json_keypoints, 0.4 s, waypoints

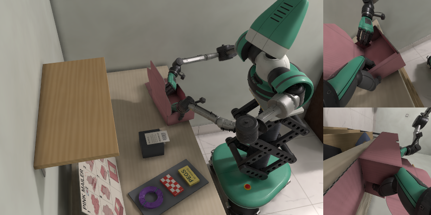R 571 -242 39, 83 20 -52, -21 98 4, 0, tips 16 39 124, 22 53 126, 4 52 125, -12 52 121, -28 50 109. L 519 -28 37, 0 1 -100, -19 98 1, 4, tips 16 -40 121, 20 -59 124, 4 -60 123, -12 -61 120, -28 -62 109. Base. Camera 885 1206 1285, -16 -72 -67, -98 21 0
{"right": {"points": [471.7, -266.5, 102.2, 573.1, -252.1, 38.9, 568.8, -232.5, 39.7], "thumb": [15.8, 39.2, 123.6], "index": [21.5, 53.4, 126.0], "middle": [3.8, 51.6, 124.6], "ring": [-12.3, 51.6, 121.1], "little": [-27.6, 50.0, 108.7]}, "left": {"points": [519.1, -28.5, 157.2, 516.7, -15.9, 37.2, 521.3, -39.5, 37.1], "thumb": [15.8, -40.5, 120.7], "index": [20.3, -59.0, 123.9], "middle": [4.0, -60.1, 123.5], "ring": [-12.5, -61.4, 120.5], "little": [-27.9, -62.1, 109.3]}, "base": [0.0, 0.0, 0.000]}

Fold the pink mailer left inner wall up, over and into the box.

{"right": {"points": [472.8, -267.0, 90.8, 574.8, -250.8, 28.9, 570.3, -231.3, 29.7], "thumb": [17.3, 54.7, 117.8], "index": [20.5, 43.4, 122.1], "middle": [4.7, 49.2, 123.1], "ring": [-12.1, 51.8, 120.5], "little": [-27.5, 50.0, 108.7]}, "left": {"points": [520.9, -30.4, 161.2, 518.6, -20.3, 41.2, 522.5, -39.9, 41.1], "thumb": [19.1, -61.7, 111.3], "index": [19.8, -42.8, 117.9], "middle": [5.0, -51.6, 120.2], "ring": [-12.5, -58.3, 119.7], "little": [-27.0, -58.2, 108.4]}, "base": [0.2, -0.1, 0.000]}
